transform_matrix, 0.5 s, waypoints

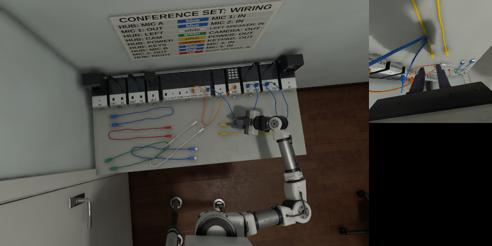R 666 -127 73, 8 71 -70, -100 7 -5, 28. Base. Camera 489 109 1319, 13 1 -99, 4 -100 0
matrix: -0.012 -0.996 0.084 0.666 -0.705 0.068 0.706 -0.127 -0.710 -0.051 -0.703 0.073; gripper: 0.028
base: 0.000 0.000 0.000

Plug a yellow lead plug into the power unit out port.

matrix: -0.036 -0.997 0.067 0.658 -0.562 0.076 0.824 -0.139 -0.827 -0.008 -0.563 0.050
